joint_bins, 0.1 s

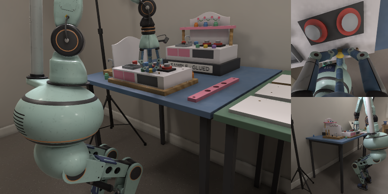R joints 33 -1 136 11 35 93, 243 -163 853, 1 0 -100, -70 -71 -1, 14, tips 0 -14 145, 14 8 146, -14 8 146. Torso joints 156. Base. Camera -453 -860 1060, 65 69 -32, 71 -70 -7

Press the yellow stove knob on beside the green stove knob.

128 128 128 128 128 128 38 128 128 128 128 128 128 128 128 128 128 128 128 128
